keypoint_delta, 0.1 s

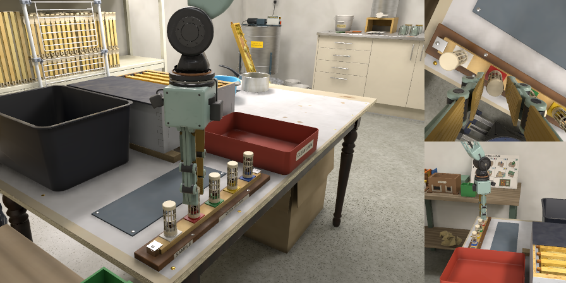R -42 387 679, -1 100 0, 23 0 97, 38. Camera 1250, 0 37 93, 100 0 0

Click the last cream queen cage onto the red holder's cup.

R500470500500500500500500500
